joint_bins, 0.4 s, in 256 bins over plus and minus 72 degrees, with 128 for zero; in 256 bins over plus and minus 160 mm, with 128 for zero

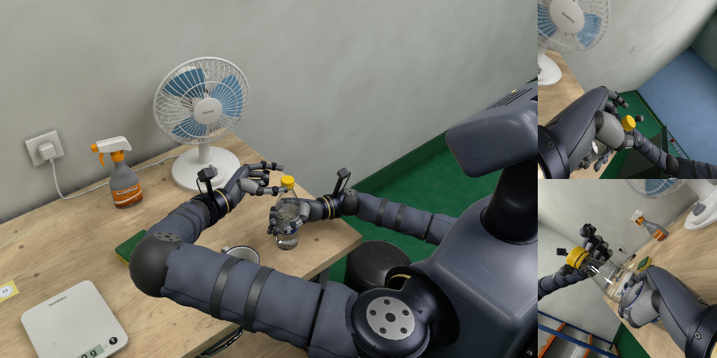R joints 22 17 -31 77 121 -50 -1, 518 29 971, -37 92 9, 93 37 0, 10, tips 14 28 122, 22 59 124, 4 47 124, -12 52 120, -27 74 109. L joints 95 34 -127 81 37 49 136, 540 10 1094, -54 -84 -9, -84 54 0, 37, tips 16 -12 124, 15 -85 125, 6 -43 72, -10 -41 64, -22 -39 58. Torso joints 750. Camera -119 570 1849, 59 -47 -66, -62 -78 0

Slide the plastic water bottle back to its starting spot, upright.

133 135 116 126 144 134 119 1 129 128 128 127 128 128 128 128 128 128 128 128 128 128 128 130 141 132 139 128 115 127 107 128 128 128 128 129 128 128 128 129 128 128 129 128 128 129 130
